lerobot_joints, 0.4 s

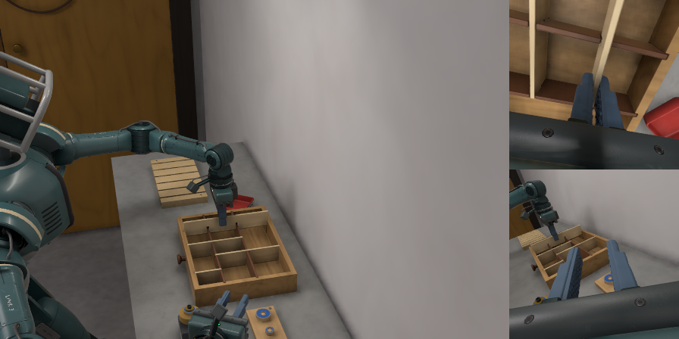R joints 59 71 -66 75 -4 63 -99, 542 -334 208, 42 91 0, 91 -42 0, 30. L joints 79 32 -77 80 80 -96 53, 541 176 77, 0 0 -100, -12 99 0, 5. Torso joints 367. Base. Camera 477 -1400 1096, 9 87 -48, 99 -11 -1
{"right_j1.pos": 59.5, "right_j2.pos": 70.9, "right_j3.pos": -66.1, "right_j4.pos": 74.9, "right_j5.pos": -3.9, "right_j6.pos": 62.9, "right_j7.pos": -98.5, "right_grip.pos": 27, "left_j1.pos": 79.5, "left_j2.pos": 32.1, "left_j3.pos": -76.5, "left_j4.pos": 79.6, "left_j5.pos": 79.7, "left_j6.pos": -95.9, "left_j7.pos": 53.2, "left_grip.pos": 5, "t1.pos": 367.4, "forward.pos": 0.0, "left.pos": 0.0, "turn_left.pos": 0.0}

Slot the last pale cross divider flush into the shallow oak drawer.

{"right_j1.pos": 59.5, "right_j2.pos": 70.9, "right_j3.pos": -66.1, "right_j4.pos": 74.9, "right_j5.pos": -3.9, "right_j6.pos": 62.9, "right_j7.pos": -98.5, "right_grip.pos": 27, "left_j1.pos": 78.2, "left_j2.pos": 32.0, "left_j3.pos": -77.0, "left_j4.pos": 79.5, "left_j5.pos": 78.6, "left_j6.pos": -94.6, "left_j7.pos": 53.0, "left_grip.pos": 0, "t1.pos": 367.4, "forward.pos": -0.1, "left.pos": 0.0, "turn_left.pos": 0.0}
